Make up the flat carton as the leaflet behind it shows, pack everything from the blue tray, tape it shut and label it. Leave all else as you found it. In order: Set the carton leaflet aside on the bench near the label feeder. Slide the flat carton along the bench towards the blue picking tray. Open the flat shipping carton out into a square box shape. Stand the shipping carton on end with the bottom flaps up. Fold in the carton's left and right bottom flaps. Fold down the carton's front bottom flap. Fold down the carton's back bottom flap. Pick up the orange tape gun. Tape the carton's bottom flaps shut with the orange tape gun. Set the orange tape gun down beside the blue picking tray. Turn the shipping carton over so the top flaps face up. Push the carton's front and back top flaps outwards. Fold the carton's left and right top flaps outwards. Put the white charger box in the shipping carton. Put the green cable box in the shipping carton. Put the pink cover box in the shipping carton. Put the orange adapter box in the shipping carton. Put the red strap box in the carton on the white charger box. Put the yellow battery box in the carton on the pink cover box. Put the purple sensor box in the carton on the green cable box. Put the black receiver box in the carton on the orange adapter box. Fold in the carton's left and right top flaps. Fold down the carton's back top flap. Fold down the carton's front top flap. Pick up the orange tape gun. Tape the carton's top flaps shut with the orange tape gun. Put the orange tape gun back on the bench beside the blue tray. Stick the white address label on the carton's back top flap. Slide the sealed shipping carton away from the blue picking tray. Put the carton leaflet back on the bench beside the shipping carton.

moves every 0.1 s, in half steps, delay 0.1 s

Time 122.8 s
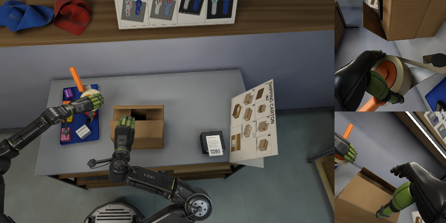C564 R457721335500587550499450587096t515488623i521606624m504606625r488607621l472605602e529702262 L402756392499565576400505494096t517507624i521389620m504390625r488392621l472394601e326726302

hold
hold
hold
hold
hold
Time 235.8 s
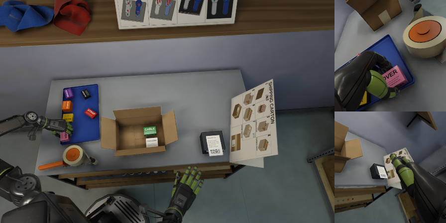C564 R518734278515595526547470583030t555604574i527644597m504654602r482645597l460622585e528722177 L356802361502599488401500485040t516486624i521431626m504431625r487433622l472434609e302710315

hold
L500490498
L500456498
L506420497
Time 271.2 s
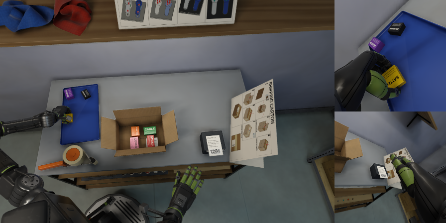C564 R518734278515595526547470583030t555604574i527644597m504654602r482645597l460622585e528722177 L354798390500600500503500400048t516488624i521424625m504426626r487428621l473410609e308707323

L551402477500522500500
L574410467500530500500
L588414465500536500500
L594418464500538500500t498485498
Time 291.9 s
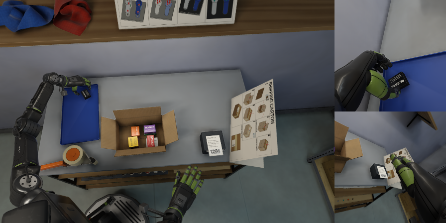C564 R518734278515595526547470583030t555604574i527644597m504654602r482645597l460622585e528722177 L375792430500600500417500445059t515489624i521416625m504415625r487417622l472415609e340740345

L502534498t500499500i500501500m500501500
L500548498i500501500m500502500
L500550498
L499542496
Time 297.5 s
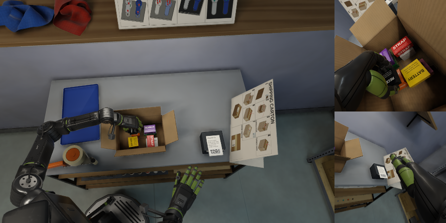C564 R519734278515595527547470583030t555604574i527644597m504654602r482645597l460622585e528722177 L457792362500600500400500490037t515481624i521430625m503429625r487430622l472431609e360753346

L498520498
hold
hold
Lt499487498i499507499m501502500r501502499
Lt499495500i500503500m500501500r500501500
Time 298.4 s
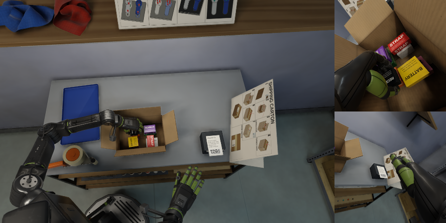C564 R519734278515595527547470583030t555604574i527644597m504654602r482645597l460622585e528722177 L457795362500600500400500490043t515485624i521427625m504426625r487427622l472428609e360754346

Lt500505500i500489500r500490500l500488500
Lt500502500i500489500m500493500l501490499
Li500497500m500496500r500498500l501495500
Li500501500m500499500
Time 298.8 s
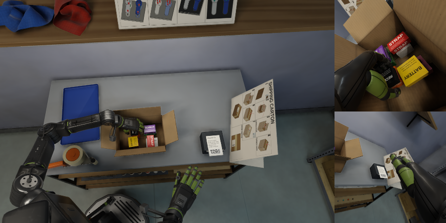C564 R519734278515595527547470583030t555604574i527644597m504654602r482645597l460622585e528722177 L457795362500600500400500490057t515489624i521416625m504417625r487417622l473415609e360754346

Li500503500
Ll500501500
L498496500
L498472500
L498440500
L500416500
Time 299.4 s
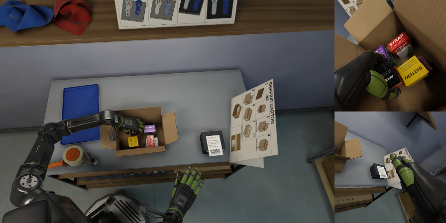C564 R519734278515595527547470583030t555604574i527644597m504654602r482645597l460622585e528722177 L457791363500600500400500490056t515489624i521418625m504417625r487417622l473416609e360752347

L504408499
L506402499
L510398499
L516398498
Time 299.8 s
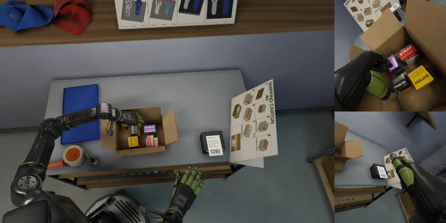C564 R519734278515595527547470583030t555604574i527644597m504654602r482645597l460622585e528722177 L458771363500600500400500490056t515489624i521418625m504417625r487417622l473416609e365745350

L523406493
L530412486
L536418483e556454510
L524446486
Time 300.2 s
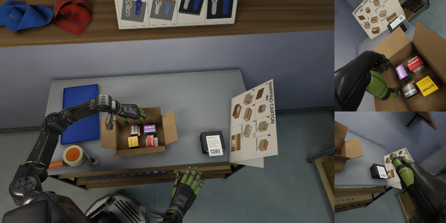C564 R519734278515595526547470583030t555604574i527644597m504654602r482645597l460622585e528722177 L464751361500600500400500490056t515489624i521418625m504417625r487417622l473416609e376736353

L507478493
L498496498
hold
hold
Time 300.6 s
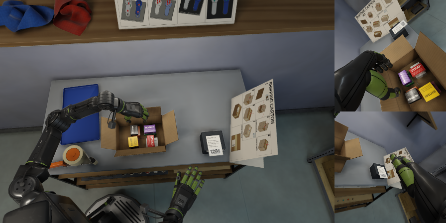C564 R519734278515595527547470583030t555604574i527644597m504654602r482645597l460622585e528722177 L467746360500600500401500490056t515489624i521418625m504417625r487417622l473416609e377734353

Lt510494501i500493500m500498501
Lt538475496i501480498m500483502r500492500l499498499
Lt553452481i504458486m500457496r499477500l496490497
Lt544434463i505449475m501439482r497457491l492478491
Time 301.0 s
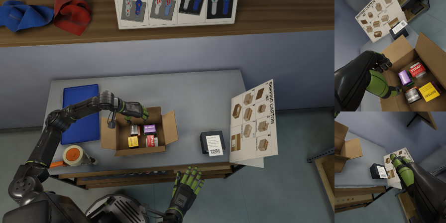C564 R519734278515595527547470583030t555604574i527644597m504654602r482645597l460622585e528722177 L467747360500600500401500490055t550468622i522397623m503400627r487408622l471413608e377734353

Lt508430454i504464479m501448476r496452481l490471484
Lt487450465r497467482l492475483
Lt484473480i501494493m500489489r498484488l495484486
Lt494492494i501495494m500497496r499492492
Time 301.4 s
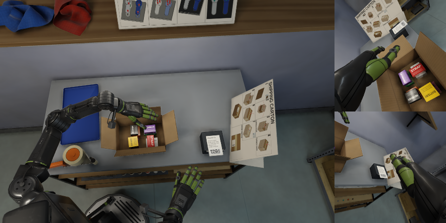C564 R519734278515595527547470583030t555604574i527644597m504654602r482645597l460622585e528722177 L467747360500600500400500490029t560399576i526361602m504348604r483362604l461382590e377734353

R498498500 L496496499t496497498r499493493l499495495
R507498509502510516500 L486476484488486502500t497499501
R519498520503524534500 L471450468472468504500t497499500
R524498527502532542500 L464440463464458505500t496499500l500499499
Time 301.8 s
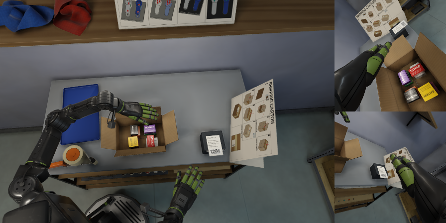C564 R520734279508596527554473580030t555604574i527644597m504654602r482645597l460622585e529722180 L465743357499600494402498483029t557396574i527357597m504347602r482355597l460377585e377732354

R524498529502532544500 L465440465462456505500t499500500l500499498
R524498529502532544500 L471446470463456507500
R522500527502534544500 L476450473465456507500
R520500525500534542500 L481458480465456507500t501500500l500499499
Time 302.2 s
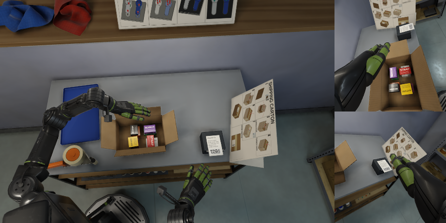C564 R525734287479593530579499561030t555604574i527644597m504654602r482645597l460622585e531724189 L458730348502593464415483450029t555396574i527357597m504347602r482355597l461378586e376727354

R518500526500534542500 L484462486465456509500e496476503
R516498528500534542500 L489468492465454509500e490466503
R514500528498534543500 L491470495465454509500l499499498e492468503
R512500527496534541500e504500540 L494476501467454509500e490470499
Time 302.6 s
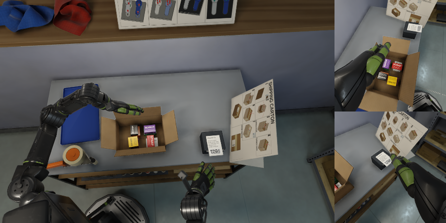C564 R529734293458583537588528539030t555604574i527644597m504654602r482645597l460622585e532725198 L456722346513581443437462432029t556396574i527357597m504347602r482355597l460377585e374721355

R512500527494532541500 L497480505467454509500e490474501
R510496527494534541500 L499482508469452508500l500499499
R508504525492534542500 L502490514469452510500
R508500525491534540500 L505494518469454512500
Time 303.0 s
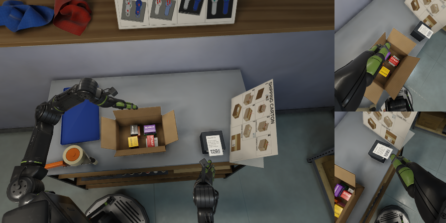C564 R530734300444569545581557514030t555604574i527644597m504654602r482645597l460622585e532724206 L457718348531567433467441426029t556396574i527357597m504347602r482355597l460377586e373717355

R506500525490534540500e497500525 L507498521469454512500l500498498e502484500
R504500526488534540500e496498545 L510504525469454512500e496480501
R501498524486534540500 L510508531471452512500
R500498526486534540500 L518514538471452512500
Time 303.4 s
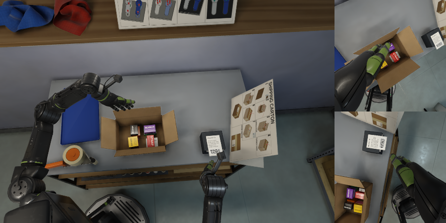C564 R532734306437555555560579489030t555604574i527644597m504654602r482645597l460622585e531724215 L460719353549555433498423436029t556396574i527357597m504347602r482355597l460376585e373714355

R499504524485532538500 L522528543472452514500
R500500514490522526500 L525532547472452514500
R499498504 L525534549474454514500
L517522532483468508500
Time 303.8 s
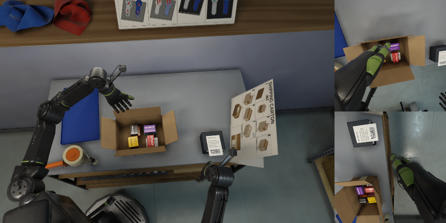C564 R532735310437547562540588474030t555604574i527644597m504654602r482645597l460622585e530724221 L467726365566548442527413459029t556396574i527357597m504347602r482355597l460376585e379716355

L505506509492488503500
hold
hold
L498498498502500500500
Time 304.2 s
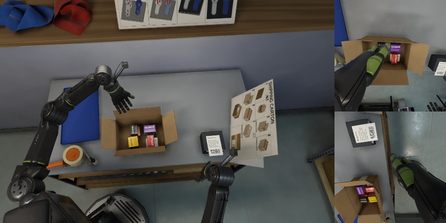C564 R532734310437547562540588475030t555604574i527644597m504654602r482645597l460622585e530724221 L468727366569547444530412463029t556396574i527357597m504347602r482355597l460376585e380716355

hold
hold
hold
R496498499
hold
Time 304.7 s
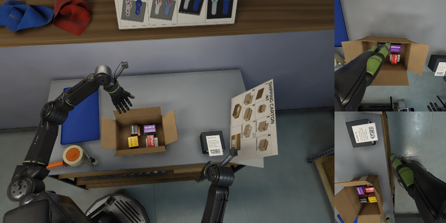C564 R532734310437547562541588475030t555604574i527644597m504654602r482645597l460622585e530724221 L468727366569547445530412463029t556396574i527357597m504347602r482355597l460376585e380716355

hold
hold
B500499502
B501495508
B502488518
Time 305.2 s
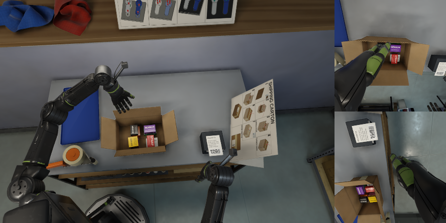C564 R531734310437547561541588475030t555604574i527644597m504654602r482645597l460622585e531724222 L467727367569547445531412463029t556396574i527357597m504347602r482355597l460376585e379716354

B503480530
B504474540
B505468549
B506463557
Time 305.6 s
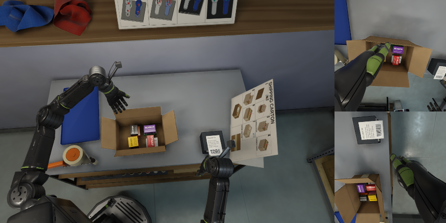C564 R531734318431547555543588479030t555604574i527644597m504654602r482645597l460622585e540724230 L461727367574547452534412466029t556396574i527357597m504347602r482355597l460376585e375716345

B508458565
B509455571
B509452575
B509450577
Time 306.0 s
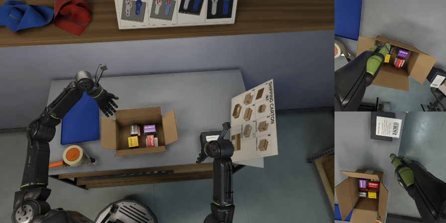C564 R528734332421547540546588488030t555604574i527644597m504654602r482645597l460622585e555724250 L449727367582547468540412474029t556396574i527357597m504347602r482355597l460376585e369716326

B510450578
B510450577
B510452575
B509454572
